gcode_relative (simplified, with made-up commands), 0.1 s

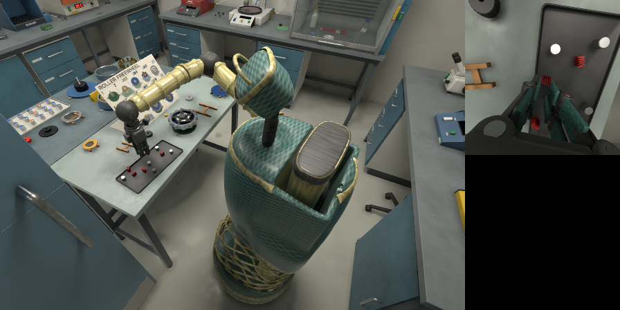R 604 175 56, 1 1 -100, -100 10 -1, 17. Base. Camera -163 536 837, 38 -56 -74, -82 -57 2

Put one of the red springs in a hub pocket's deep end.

G91 G1 X2.0 Y-7.6 Z16.8 A0.0 B-0.1 C-1.3 S11.3
